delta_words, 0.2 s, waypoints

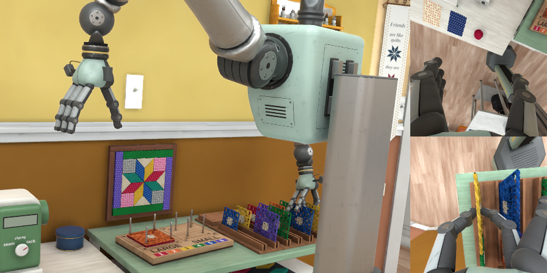R 459 536 1904, 17 94 -30, -82 -3 -57, 3, tips 0 -11 145, 23 102 129, 0 10 147, -23 102 129. L -246 151 1130, 0 100 0, 63 0 78, 126, tips 0 76 145, 23 -74 147, 0 -74 147, -23 -74 147. Base. Camera 635, 1 14 99, 100 -8 0

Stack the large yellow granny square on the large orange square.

R right 0 close 3t500509495i500494505m500484492r500496504 L right 0 tipaway 0 B500500500
